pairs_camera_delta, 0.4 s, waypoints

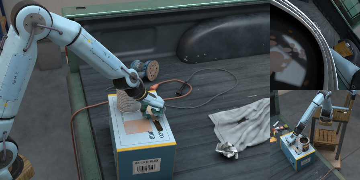R 75 115 1207, 3 87 49, 95 -17 25, 8, tips 17 30 106, 18 63 107, 6 44 73, -9 40 65, -21 39 59. Camera 982, 1 -82 -57

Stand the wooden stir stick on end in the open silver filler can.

position x=+2 y=+1 z=-8 rotation rx=-0.1 ry=-0.1 rz=+0.1 grip=-8 thumb thumb_x=+0 thumb_y=+6 thumb_z=-2 index index_x=+1 index_y=-7 index_z=-2 middle middle_x=+0 middle_y=+0 middle_z=-4 ring ring_x=+0 ring_y=+0 ring_z=-4 little little_x=+0 little_y=+0 little_z=-4
